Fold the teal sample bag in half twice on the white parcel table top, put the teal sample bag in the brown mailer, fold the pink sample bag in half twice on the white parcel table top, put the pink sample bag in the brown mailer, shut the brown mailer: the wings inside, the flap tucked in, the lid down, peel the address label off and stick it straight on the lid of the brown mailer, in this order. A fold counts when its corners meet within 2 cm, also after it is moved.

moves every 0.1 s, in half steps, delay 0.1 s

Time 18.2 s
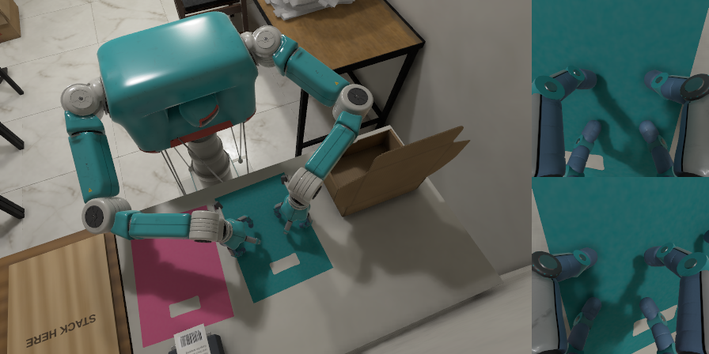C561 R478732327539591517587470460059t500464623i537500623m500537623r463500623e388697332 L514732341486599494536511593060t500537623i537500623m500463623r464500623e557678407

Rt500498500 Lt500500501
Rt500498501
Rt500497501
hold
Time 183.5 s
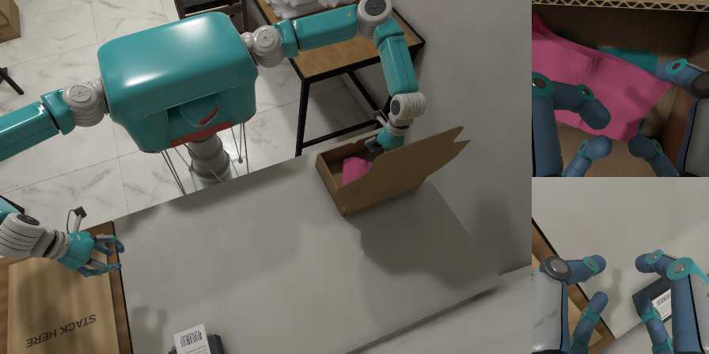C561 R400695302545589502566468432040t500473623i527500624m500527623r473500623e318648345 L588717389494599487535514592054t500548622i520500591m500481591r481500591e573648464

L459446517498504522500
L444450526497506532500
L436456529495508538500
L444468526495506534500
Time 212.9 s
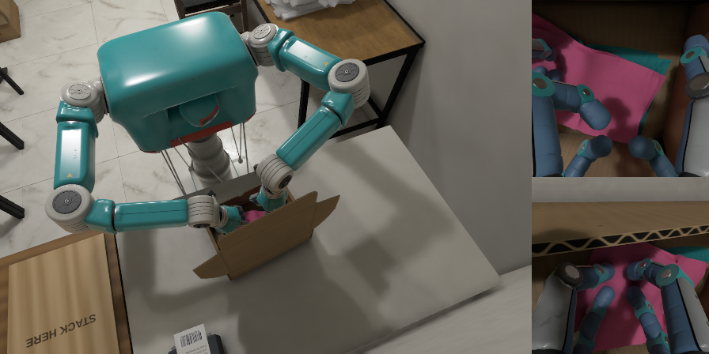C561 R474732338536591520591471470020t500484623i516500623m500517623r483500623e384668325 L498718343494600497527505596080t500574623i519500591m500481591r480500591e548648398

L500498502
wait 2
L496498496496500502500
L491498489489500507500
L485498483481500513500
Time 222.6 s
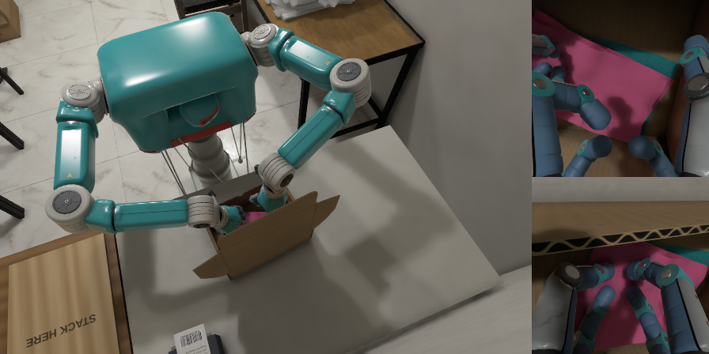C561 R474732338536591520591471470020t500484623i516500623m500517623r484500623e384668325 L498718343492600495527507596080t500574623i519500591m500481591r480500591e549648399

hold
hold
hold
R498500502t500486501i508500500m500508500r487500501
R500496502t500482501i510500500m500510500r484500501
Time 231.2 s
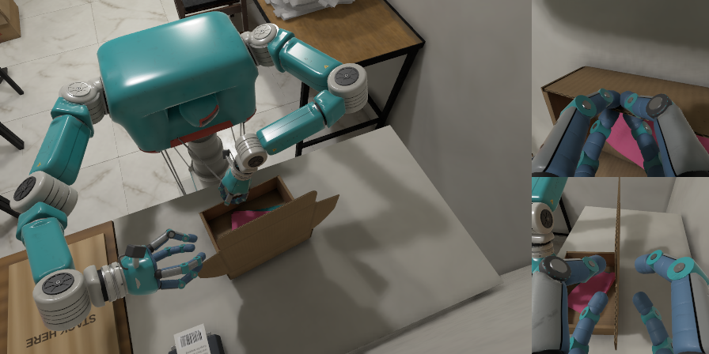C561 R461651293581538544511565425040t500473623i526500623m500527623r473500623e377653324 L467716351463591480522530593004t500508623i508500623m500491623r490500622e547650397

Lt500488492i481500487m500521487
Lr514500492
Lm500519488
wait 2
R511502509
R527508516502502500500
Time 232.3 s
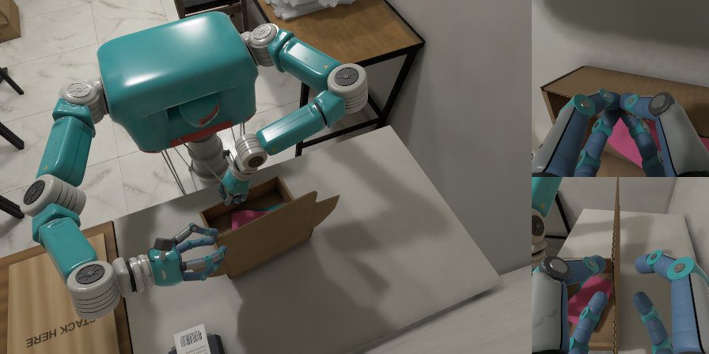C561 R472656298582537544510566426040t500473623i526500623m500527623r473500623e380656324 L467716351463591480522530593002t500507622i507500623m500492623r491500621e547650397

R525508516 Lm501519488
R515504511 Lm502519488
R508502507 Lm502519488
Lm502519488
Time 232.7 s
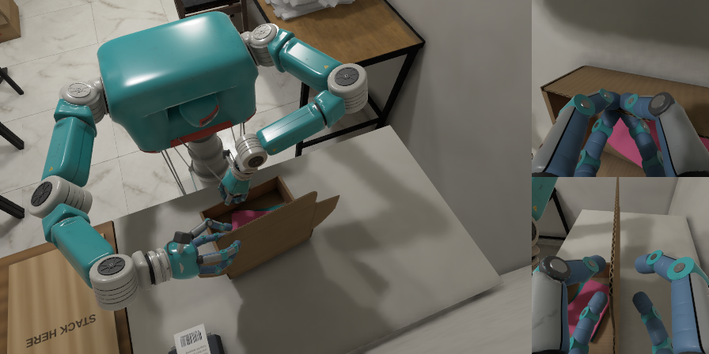C561 R477658301582537544510566426040t500473623i526500623m500527623r473500623e383658325 L467716351463591480522530593002t500507622i507500623m500492623r491500621e547650397

Lt501489493m502519488
R498496502 Lt501489493m502519488
Lt501489493m502519488r513500493
Lt501489493m502519488
Rt500504500i496500500m500496500r505500500 Lt501489493m503519488
Lt501489493m503519488
Rt500504500i496500500m500496500r505500500 Lt501489493m503519488
Rt500504500i496500500m500496500r505500500 Lt501489493m503519488
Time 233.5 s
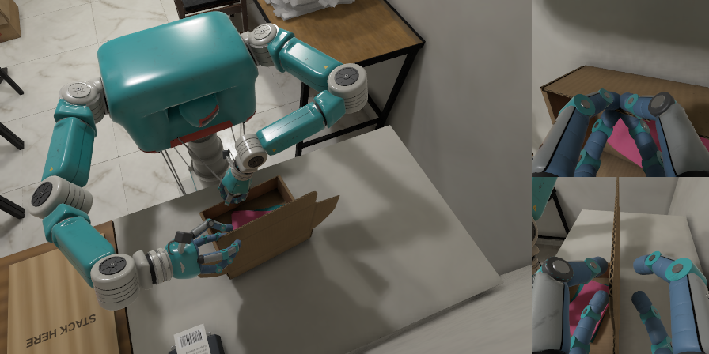C561 R477658301582537544510566426035t500476623i524500623m500524623r476500623e383658325 L467716351463591480522530593002t500507622i507500623m500492623r491500622e547650397

Rt500504500i496500500m500496500r505500500 Lt501489493i481499487m503519488
Rt500504500i496500500m500496500r505500500 Lt501489493i481499487m503519488
Rt500504500i496500500m500496500r505500500 Lt501489493m503519488
Rt500504500i496500500m500496500r506500500 Lt501489493m503519488
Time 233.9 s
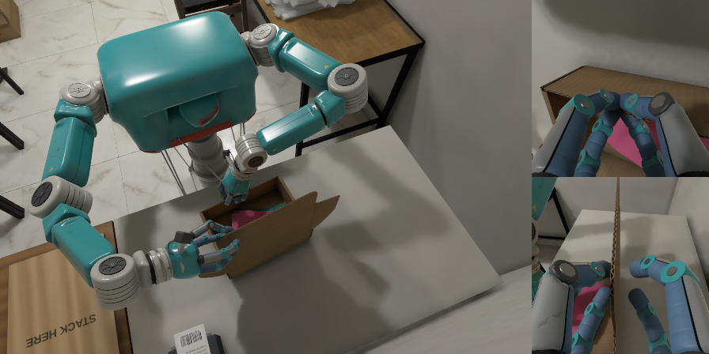C561 R477658301582537544510566426026t500481623i520500623m500520623r481500623e383658325 L467716351463591480522530593002t500507622i507500623m500492623r491500622e547650397

Rt500504500i495500500m500495500r506500499 Lt501488493m503519488
Rt500504500i495500500m500495500r506500499 Lt501488493m503519488
Rt500504500i495500500m500495500r506500500 Lt501489493m504519488
Rt500504500i495500500m500495500r505500500 Lt501489493m504519488r512500493
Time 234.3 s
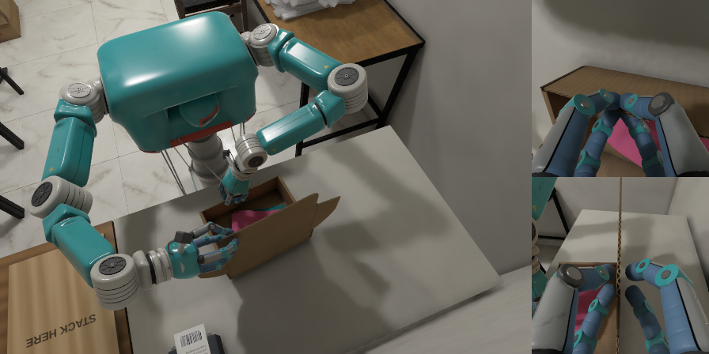C561 R477658301582537544510566426016t500486623i515500623m500515623r487500623e383658325 L467716351463591480522530593002t500507622i507500622m500492623r491500622e547650397

Rt500504500i495500500m500495500r505500500 Lt501488493m504519488
Rt500504500i495500500m500495500r502500499 Lt501488493m504519488
Rt500504500i500500499m500494499r501500499 Lt501488492i481499487m504519488
Rt500501499i497500498m500497498r504500498 Lt501489492i481499487m504519488
Rt500506496i488500493m500489493r513500493 Lt501489492i481499487m504519488
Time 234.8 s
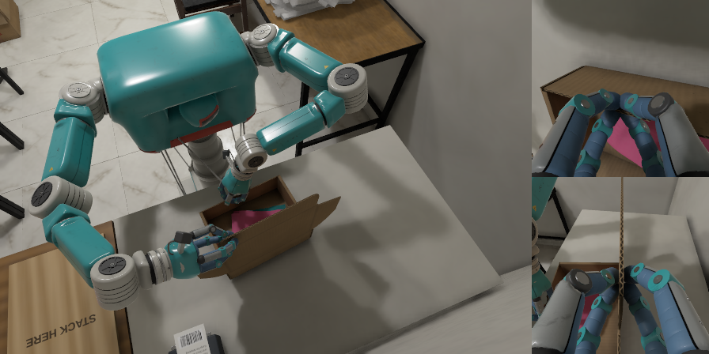C561 R477658301582537544510566426005t500491624i511500624m500510624r490500624e383658325 L467716351463591480522530593002t500507622i507500622m500492623r491500622e547650397

Rt500512492i479500488m500481487r522500487 Lt501489493i481499487m504519488
Rt500516489i476500484m500476483r526500482 Lt501489493i481499487m504519488
Rt500515491i478500485m500478485 Lt501489493i481499487m504519488
Rt500514491r524500483 Lt501489493i481499487m504519487
Lt501489493i481499487m504519487
Lt501489493i481499487m504519487
Lt501489493i481499487m504519488r511500494
Lt501489493i481499487m504519488
R498496504494500498500 Lt501489493i481499487m504519488
R495498510483500491500 Lt501489493i481499487m505519488
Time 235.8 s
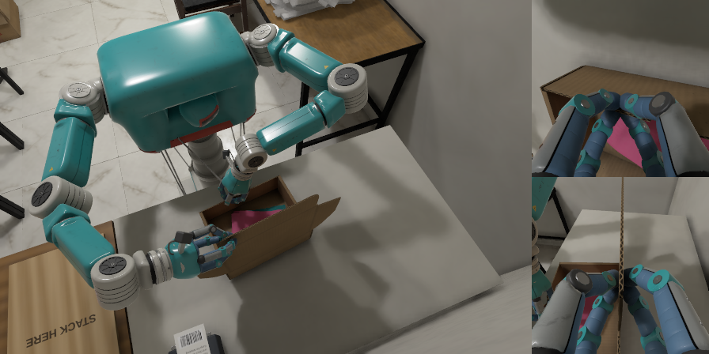C561 R477658301582537544510566426002t500493622i508500622m500508622r493500623e383658324 L467716351463591480522530593002t500507622i507500622m500492623r491500622e547650397

R491500515469500484500e452510492 Lt501489493i481499487m505519488
R488500519454500476500e438518493 Lt501489493i481499487m505519488e496494498
R488504521446500472500e436532497 Lt501489493i481499487m505519488
R486508521444500469500e440536499 Lt501489493i481499487m505519488
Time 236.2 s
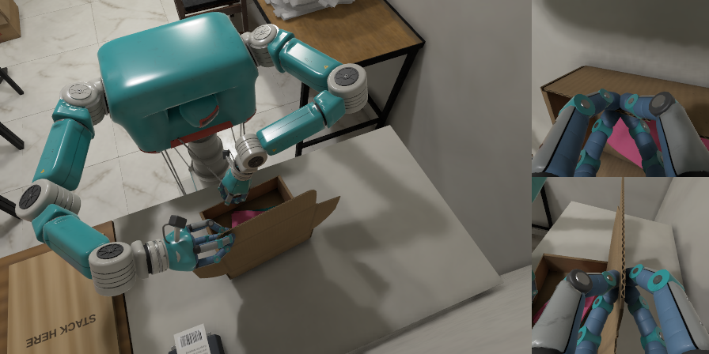C561 R476659304587536534517542411001t500493622i509500622m500508622r492500623e370662323 L467716351463591480522530593002t500507622i507500622m500492623r491500622e547650397

R488512519442500469500 Lt501489493i481499487m505519488
R489516517442500469500 Lt501489493i481499487m505519488
R489518517442500469500 Lt501489493i481499487m505519488
R491520513442500469500 Lt502489493i481499487m505519488r511499494
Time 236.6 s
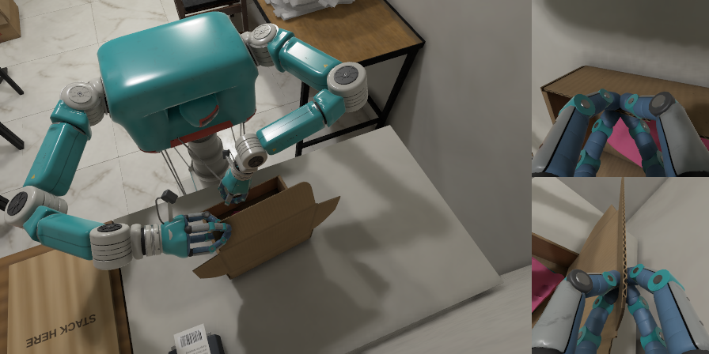C561 R473661308594526520522497402001t500493622i509500623m500508622r493500623e359671324 L467716351463591480522530593002t500507622i507500622m500492623r491500622e547650397

R493522511442500469500 Lt502489493i481499487m505519488
R495524510442500469500e481562513 Lt502489493i481499487m505519488
R496526506440502469500 Lt502489493i481499487m505519488r510499494
R496526504442502469500 Lt502489493m505519487r510499494
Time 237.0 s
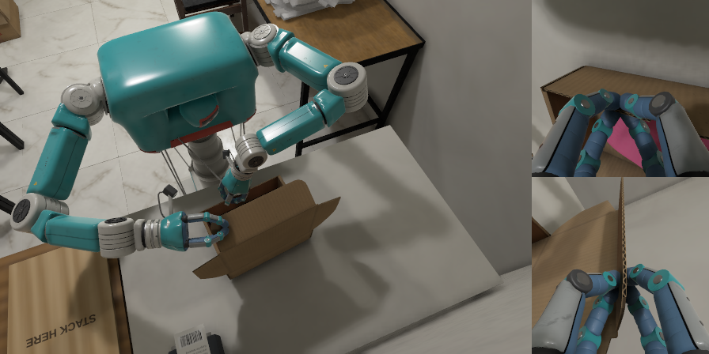C561 R472665310598513513517458411001t500493622i509500623m500508622r493500623e356681326 L467716351463591480522530593002t500507622i507500622m500492623r491500622e547650397

R498524500442500469500 Lt502489493i481499486m505519487r510499494
R500524498442500469500 Lt502489494i481499487m505519488
R502524496442500469500 Lt502489494i481499487m505519488r510499495
R504524494442500469500 Lt502489493i481499487m505519488r510499495
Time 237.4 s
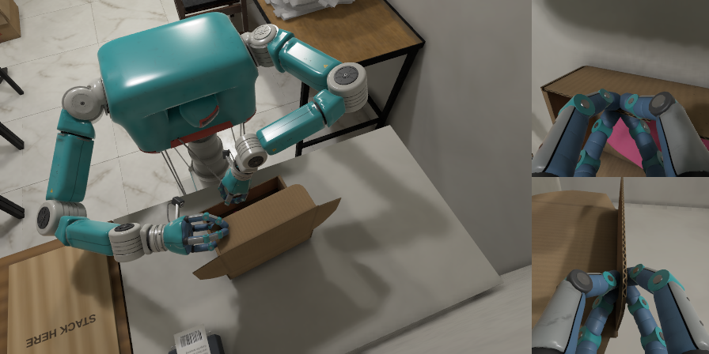C561 R472671310599493511501419442001t500493622i509500623m500508622r492500623e360705334 L467716351463591480522530593002t500507622i507500622m500492623r491500622e547650397

R505520492448500472500 Lt502489493i481499487m505520488r510499495
R502512494460502479500 Lt502489493i481499487m506520488
R500506498473502486500 Lt502489493i481499487m506520487r510499494
R500500500 L498496502t502489493i481499487m506520487r510499494
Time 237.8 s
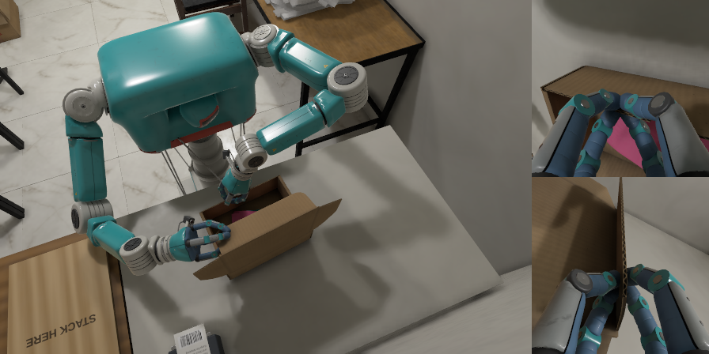C561 R473675309597481515486406470001t500493622i509500623m500508622r492500623e368714339 L467716351463591480522530593002t500507622i507500622m500492623r491500622e547650397

Lt502489493i481499487m506520487r510499494
Lt502489493i481499487m506520487r510499495
Lt502489493i481499487m506520487r510499495
R500494504504500502500t500507496i488500493m499489494r513500492e491490493 Lt502489493i481499487m506520487r510499495
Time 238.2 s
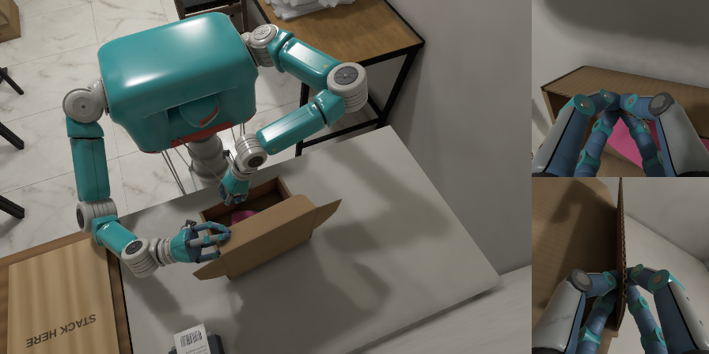C561 R473675309597479516483405474001t500493622i509500623m500508622r492500623e369715340 L467716351463591480522530593002t500507622i507500622m500492623r491500622e547650397

R498490506511500507500t500501500i499500500m500499500r501500500 Lt502489493i481499487m506520487r510499495
R495484508525500514500t500499500i501500500m500501500r499500500 Lt502489493i481499487m506520487r510499495
R495482508538498521500t500497500i502500500m500503500r498500500 Lt502489493i481499487m506520487r510499495
R495478508544498524500t500497499i503500499m500503499r497500499 Lt502489493i481499487m506520487r510499495
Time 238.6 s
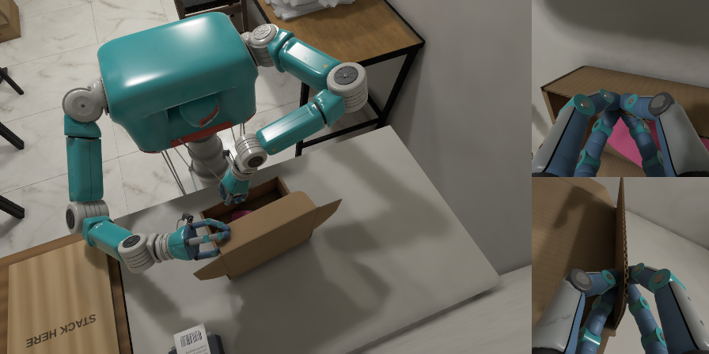C561 R472673310598485513491409460005t500491622i511500623m500510623r491500624e365711338 L467716351463591480522530593002t500507622i507500622m500492623r491500622e547650397

R497476508546500526500t500491500i508500500m500508500r490500500 Lt502489493i481499487m506520487r510499495
R498476506548500526500t500483501i518500499m500519500r480500499 Lt502489493i481499487m506520487r510499495
R500476504548500526500i519500499m500516500r482500500 Lt502489493i481499487m506520487r510499495
R500476502548500526500i517500498m500510500r489500500e484422475 Lt502489493i481499487m506520487r510499495
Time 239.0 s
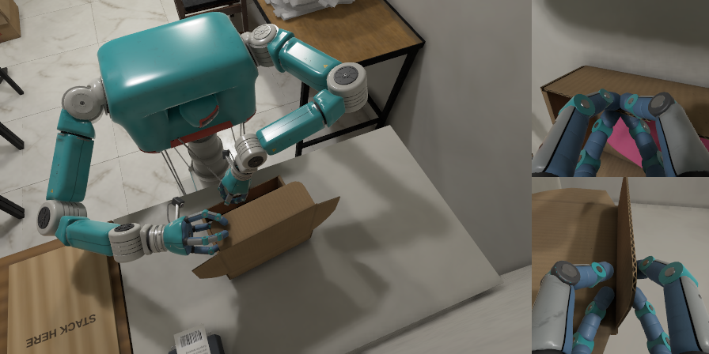C561 R472669310599500510507428431029t500479623i522500623m500521623r479500623e357697331 L467716351463591480522530593002t500507622i507500622m500492623r491500622e547650397

R500474500550500526500t500496500i507500500r496500500e490424479 Lt502489493i481499487m506520487r510499495
R492476497542500521500i499500501e491440487 Lt502489493i481499487m506520487r509499495
R478480496529500514500i495500501 Lt502489493i481499487m506520487r509499495
R462484495515500509500 Lt502489493i481499487m506520487r509499495
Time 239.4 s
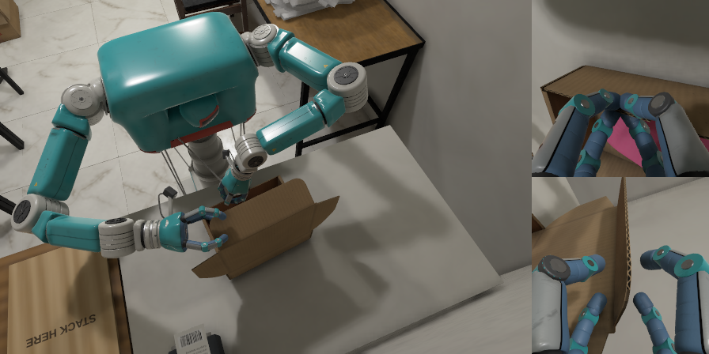C561 R470665309598514513517459411041t500472623i531500623m500527623r472500623e353680326 L467716351463591480522530593002t500507622i507500622m500492623r491500622e547649397

R450486494508500505500 Lt502489493i481499487m506520487r509499495
R442486493506500502500 Lt502489493i481499487m506520487r509499495
R435482491506500502500 Lt502489493i481499487m506520487r509499495
R437480491508498505500 Lt502489493i481499487m506520487r509499495
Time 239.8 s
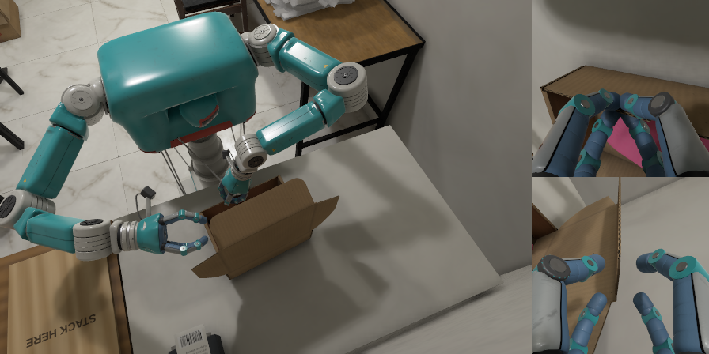C561 R459662308598516513518464408042t500472623i528500623m500527623r472500623e347679328 L467716351463591480522530593002t500507622i507500622m500492623r491500622e547649397

R446482492510498505500 Lt502489493i481499487m506520487r509499495
R464486495 Lt502489493i481499487m506520487r509499495
R482492499502500502500 Lt502489493i481499487m506520487r509499495
Lt502489494i481499488m506520487r509499495
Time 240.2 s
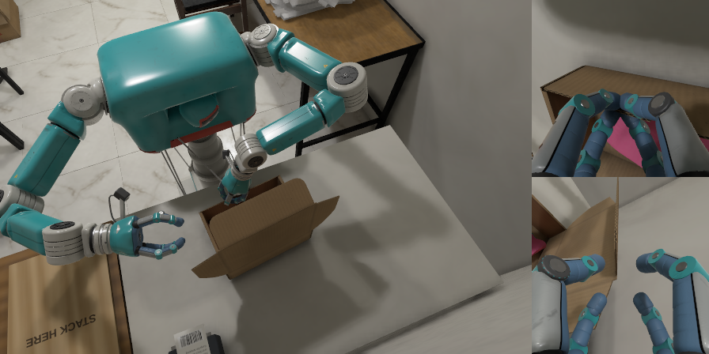C561 R449660306597518515520469407042t500472623i528500623m500527623r472500623e339677330 L467716351463591480522530593002t500507622i507500622m500492623r491500622e547649397

Lt502489494i481498488m506520487r509499495
Lt502489493i481498487m506520487r509499495
Lt501494496i490499494m503511494r505499497
L500496502t500500499i500500499m500501500r501500500
L500494502t500501500i501500500m500499500r499500500
L500492502t500502500i502500500m500497500r497500500
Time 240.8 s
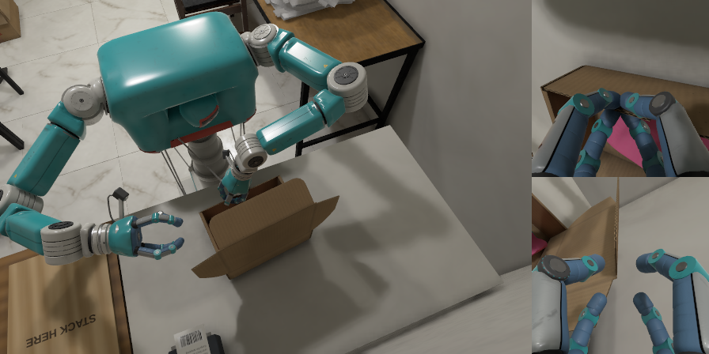C561 R449660306597518515520470407042t500472623i528500623m500527623r472500623e339677330 L467716351463591480522530593005t500509622i509500623m500490624r490500623e547649397

L498490502t500503499i503500499m500497499r496500499
L498484502t500508500i509500499m500491499r491500500
L500466500t500517501i519500500m500481499r483500501
L502438500i516500501m500484500r487500501
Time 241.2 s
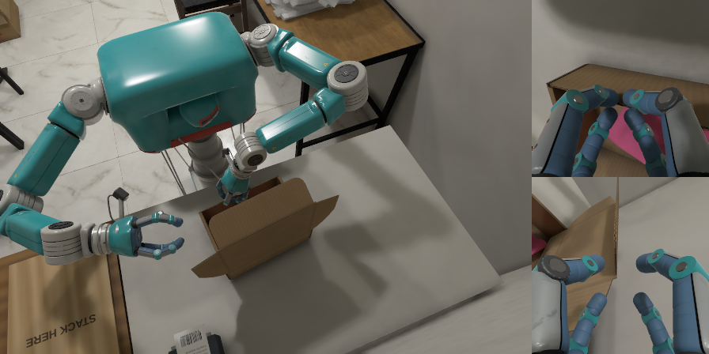C561 R449660306597518515520469407042t500472623i528500623m500527623r472500623e339677330 L467712351463591480522530593023t500518623i517500622m500482623r481500622e547647397

R498496498498498502500 L514422501500500502500m500490501
R497496492491492507500 L536422505500500504500
R497498484483484515500 L562434505498500506500
R496498478476480520500 L584448509495500508500r499500500
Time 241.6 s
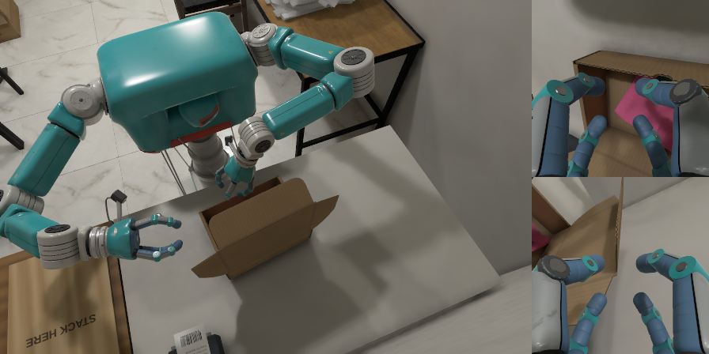C561 R449660304596523518525466409042t500472623i528500623m500527623r472500623e341676329 L472698352461590479522531593042t500527623i527500623m500472623r473500623e550643402

R494496473474478524500 L598460510495500508500e558500579
R494496473472476524500 L602462510495500508500e552500582
R494496471472474524500 L602460510497500508500
R494498471472476524500 L602460510497500508500
